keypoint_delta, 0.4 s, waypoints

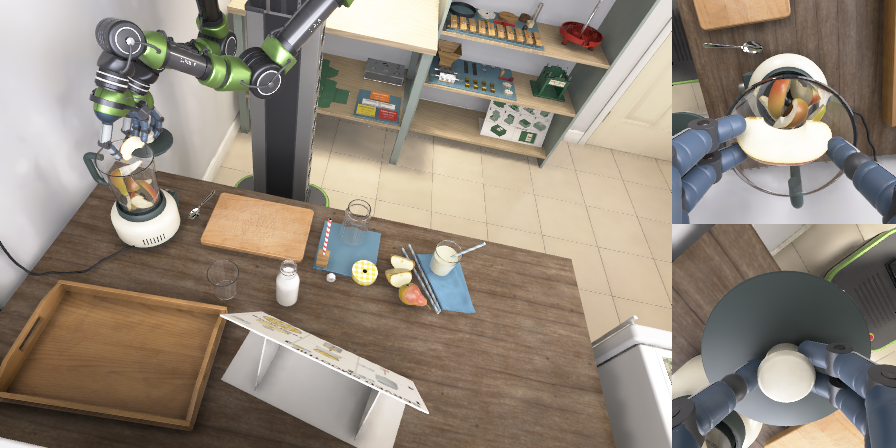R -446 827 935, 0 100 0, 63 0 78, 23, tips 0 -21 144, 12 18 146, -12 20 145. L -400 690 743, 2 100 1, -37 2 -93, 57, tips 0 39 145, 12 -35 146, -12 -34 147. Base. Camera 1010, 10 78 62, 99 -12 0

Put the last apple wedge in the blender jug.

R501499500510501511491501488t500532484i500476490m500473488 L478542505492498494500501500t500502500i500498500m500498500 B500500500
